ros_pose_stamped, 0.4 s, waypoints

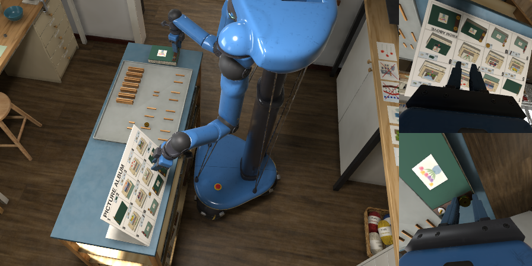R 371 -421 54, 0 0 -100, -39 -92 0, 32. L 371 422 210, 50 0 -87, 0 100 0, 22. Base. Camera 155 1089 1510, 3 -54 -84, -100 -6 1
right_pose: {position: {x: 0.3712, y: -0.4206, z: 0.0543}, orientation: {x: -0.980, y: 0.199, z: 0.001, w: 0.001}}
right_gripper: {position: 0.0322}
left_pose: {position: {x: 0.3708, y: 0.4223, z: 0.2101}, orientation: {x: 0.002, y: 0.966, z: 0.000, w: 0.257}}
left_gripper: {position: 0.0221}
base: {forward: 0.0000, left: 0.0000, turn_left: 0.000}

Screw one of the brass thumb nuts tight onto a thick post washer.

right_pose: {position: {x: 0.3713, y: -0.4226, z: 0.0543}, orientation: {x: -0.974, y: -0.228, z: 0.002, w: 0.000}}
left_pose: {position: {x: 0.3714, y: 0.4234, z: 0.2107}, orientation: {x: 0.001, y: 0.966, z: -0.002, w: 0.258}}
base: {forward: 0.0000, left: 0.0001, turn_left: 0.000}
